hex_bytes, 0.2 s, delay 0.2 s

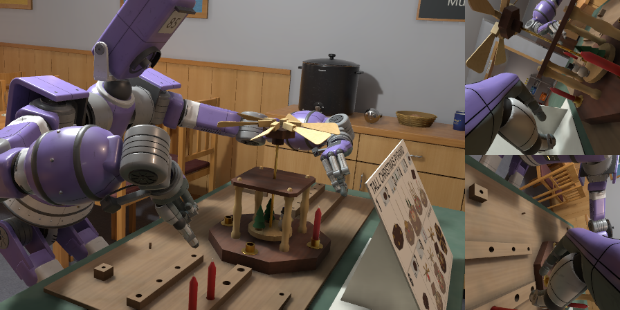R -53 354 788, 51 85 13, -26 1 97, 14, tips 15 27 124, 15 67 125, 6 44 74, -10 40 66. L 282 350 1098, 22 75 -62, 55 44 71, 13, tips 15 -27 124, 15 -66 126, 6 -44 74, -10 -40 66. Base. Camera 485, 2 25 97, 100 -6 0

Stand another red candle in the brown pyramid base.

7FB7D388D7E98277FBDB6800800800800800800800800800800800800800800800800800800DED800800800800800800800800800800800800800800800
